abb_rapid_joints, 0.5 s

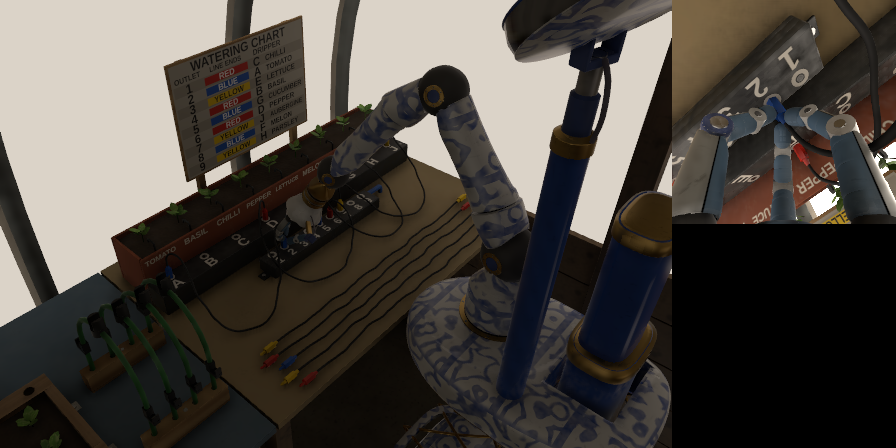R joints 10 31 22 114 -17 7 -3, 594 118 74, 48 22 -85, 77 36 53, 9, tips 0 -18 146, 10 3 144, -9 3 144. Torso joints 489. Base. Camera -322 887 1037, 55 -57 -62, -73 -68 -1
MoveAbsJ [9.5,31.0,22.2,114.1,-16.7,6.5,-2.5], vmax, fine, tool0;
g_MoveTo 9.5;
Set_thumb [0.0,-17.9,146.4];
Set_index [10.4,3.5,143.9];
Set_middle [-8.8,3.3,143.9];
Set_torso [489.1];
Set_base [0.0,0.0,0.0];

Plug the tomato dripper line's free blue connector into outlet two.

MoveAbsJ [9.5,31.1,22.1,114.3,-16.8,6.1,-2.6], vmax, fine, tool0;
g_MoveTo 52.2;
Set_thumb [0.0,-30.3,146.4];
Set_index [33.8,21.3,145.8];
Set_middle [-27.7,16.1,146.1];
Set_base [-0.2,0.0,0.0];
